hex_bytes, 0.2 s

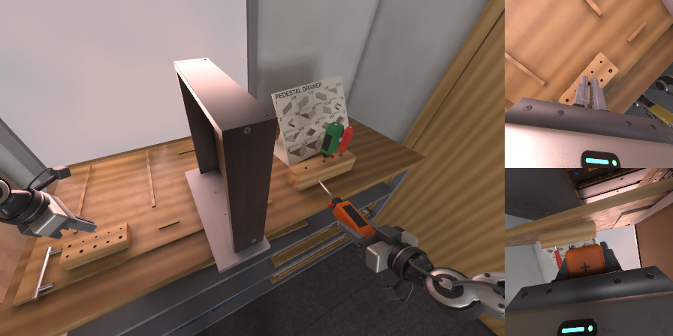R 259 441 282, -31 39 87, -94 0 -34, 42. L -419 437 273, 19 94 28, 82 0 -57, 6. Base. Camera 540, 0 66 75, 100 0 0

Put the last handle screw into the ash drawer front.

800800800800800800B5D95C91E81E7E3801856FF4800800800
